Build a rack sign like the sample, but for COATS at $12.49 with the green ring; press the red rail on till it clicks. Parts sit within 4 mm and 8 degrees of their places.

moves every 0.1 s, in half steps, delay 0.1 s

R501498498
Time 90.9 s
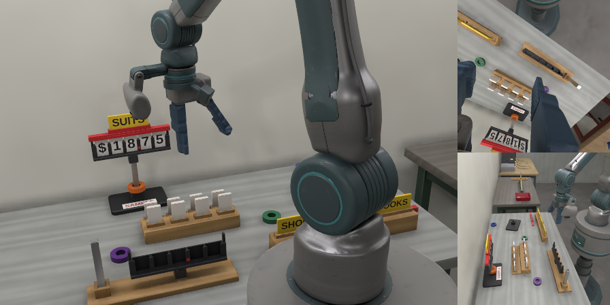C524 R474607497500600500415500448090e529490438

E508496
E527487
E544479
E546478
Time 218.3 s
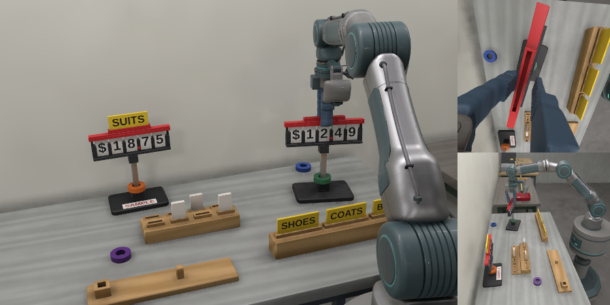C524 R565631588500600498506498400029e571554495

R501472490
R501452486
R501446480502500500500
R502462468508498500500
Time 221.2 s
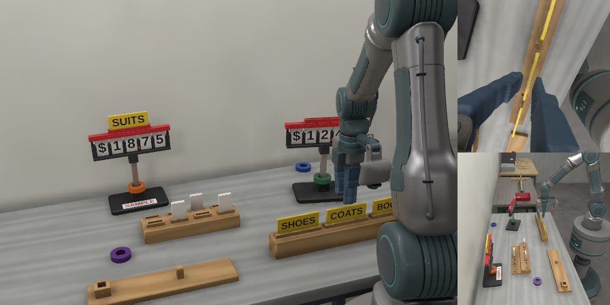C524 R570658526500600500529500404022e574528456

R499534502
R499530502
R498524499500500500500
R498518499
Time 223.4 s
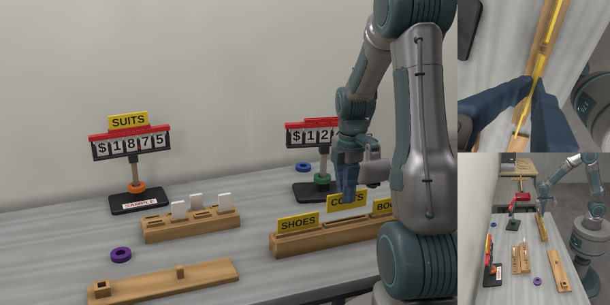C524 R569656529500600501530501404005e574528456

R496406557532508505500
R495414569536510504500
R494422579536510505500
R492426586534510506500
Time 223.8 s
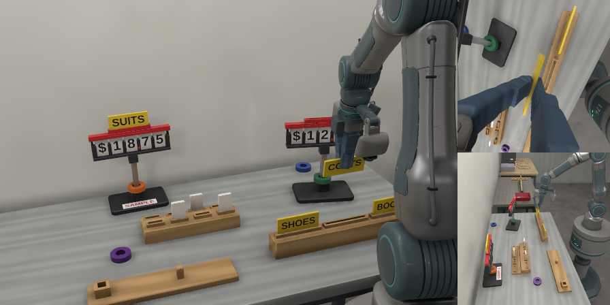C524 R569637541498598522524522405005e574524444

R493434589520510504500
R493440586503510505500
R494448580487510502500
R495456570480510501500
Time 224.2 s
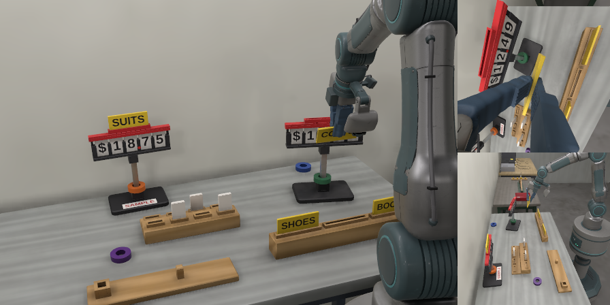C524 R567623559497594535516535408005e574525448

R495462562476508501500
R495464554476506501500
R497466550476506499500
R495468548478504498500
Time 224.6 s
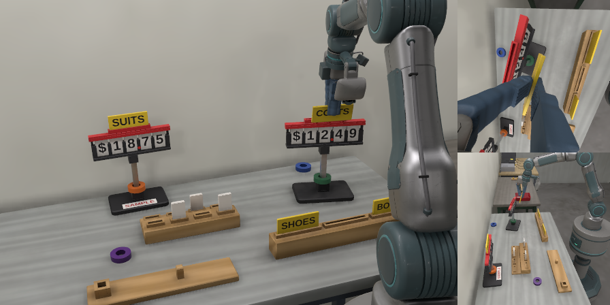C524 R566615574498598519510519402005e573533467

R494474546480504498500
R495482544484504499500
R497492540486504499500
R496504534490502499500
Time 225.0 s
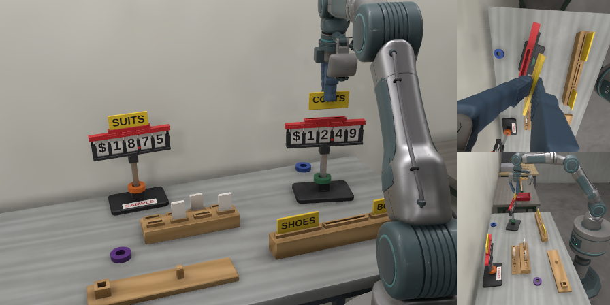C524 R565610584499600504507504400005e572546486

R497520522494500500500
R498530508496500500500
R498526500
R498514498
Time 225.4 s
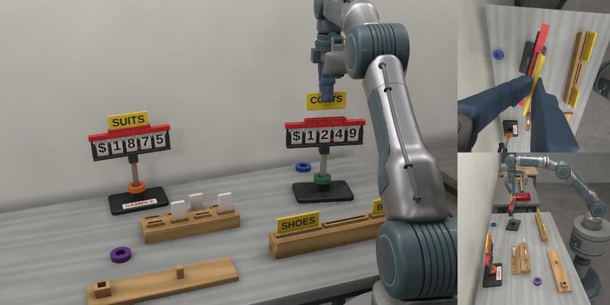C524 R565614590500600497506497400005e571556496

R500504496
R500500496
hold
hold
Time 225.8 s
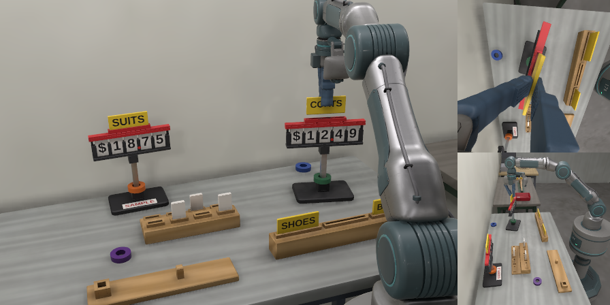C524 R565616590500600497506497400005e571556496

R498506498
R498514500
R498518500
R498514498
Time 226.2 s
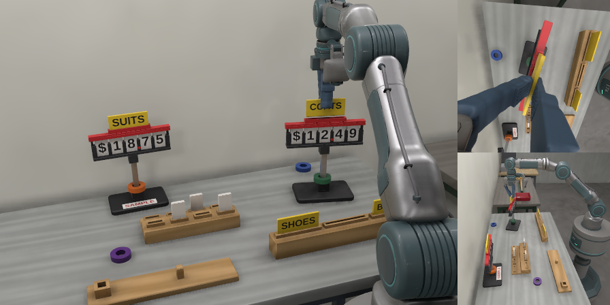C524 R565618590500600497506497400004e571556496

R500512496
R500508496
R500506496
R498504496
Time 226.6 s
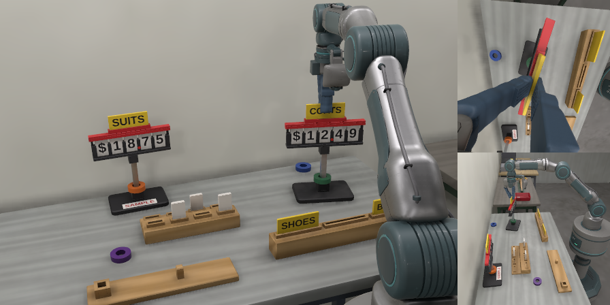C524 R565621590500600497506497400004e571556496

R498502496
hold
hold
R500498498500500500514
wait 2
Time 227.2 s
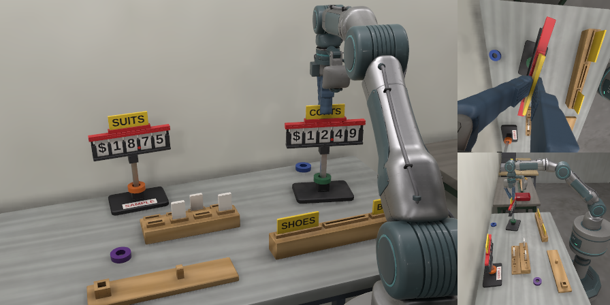C524 R565622590500600497506497400004e571556496

hold
hold
hold
R500488494
R500472492
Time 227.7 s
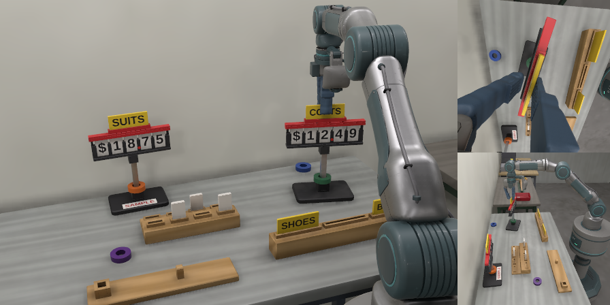C524 R565622590500600497506497400020e571556497

R501454490502500500500
R499442490
R499440488510500501500
R501450484520500501500
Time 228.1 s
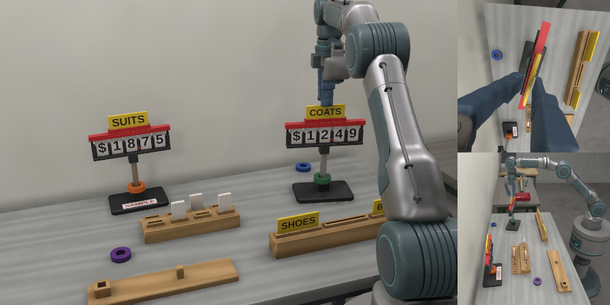C524 R565614589500600498506498400020e571555495

R501458476530500504530
R501466472534500504500
R502472466536500502500
R502474460536500502500
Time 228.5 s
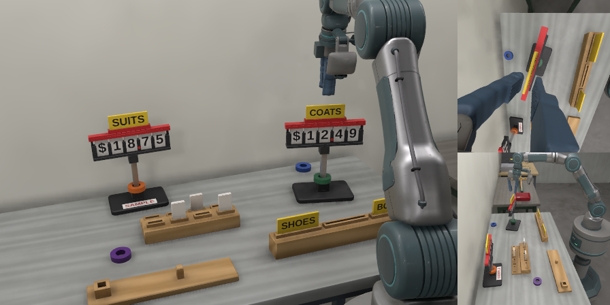C524 R565606586498599517506517402024e572540479

R502474454534500502500
R503474450530500502500
R503480452524500501500
R502484460518500501500
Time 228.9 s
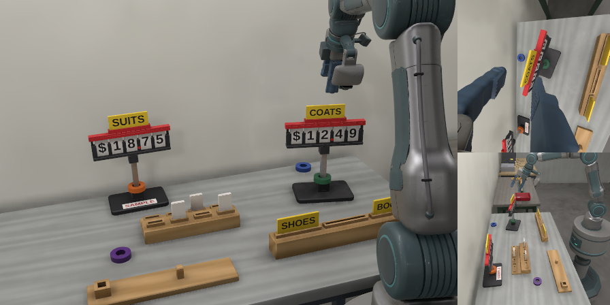C524 R566601577496591540505540409050e574528456

R502490472512500501500
R501492482508500500500
R501494488
hold
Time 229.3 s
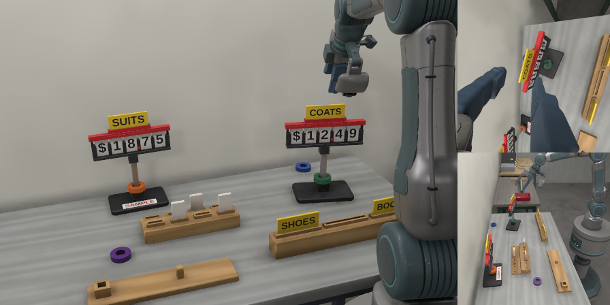C524 R566599571496587550505550414050e574524445

hold
R498498498
hold
hold
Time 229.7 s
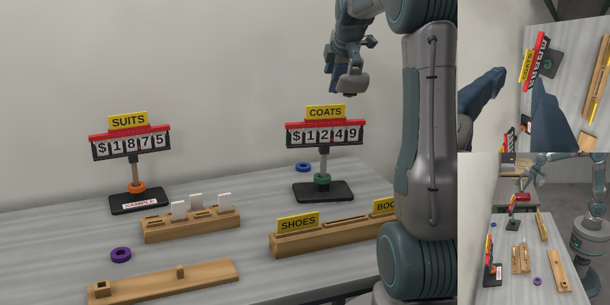C524 R566598571496586550505550414050e574524444

hold
hold
hold
hold
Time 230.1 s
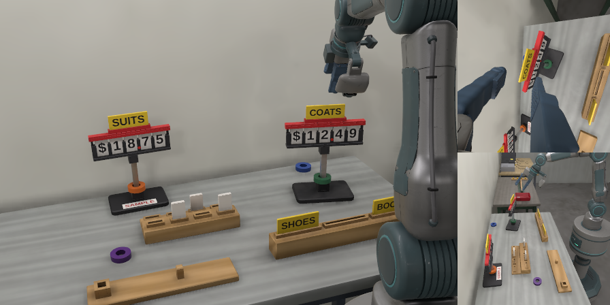C524 R566598571496587550505550414050e574524444

hold
hold
hold
hold
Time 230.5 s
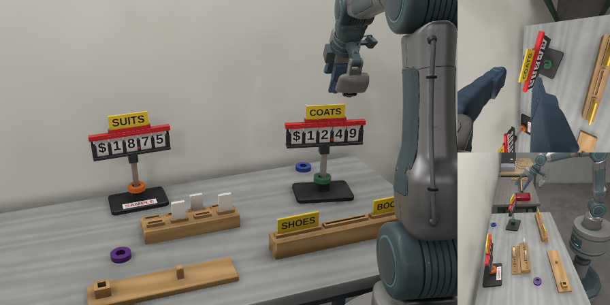C524 R566598571496587550505550414050e574524444

done
